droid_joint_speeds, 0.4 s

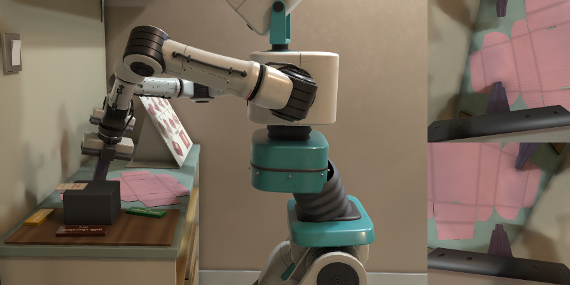R joints 79 32 -76 80 -108 83 -70, 605 -159 50, 26 10 -96, 86 43 27, 0. L joints 109 13 -126 88 -85 45 9, 558 27 17, 31 -16 -94, -87 -44 -22, 0. Torso joints 288. Base. Camera 104 1290 412, 10 -98 -19, -99 -10 1

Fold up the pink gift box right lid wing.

[0.00, -0.25, -0.03, -0.40, -0.03, -0.11, -0.19, 1.00, 0.01, 0.06, 0.01, 0.10, -0.07, 0.01, 0.07, 1.00, 0.001, 0.000, 0.000, 0.000]
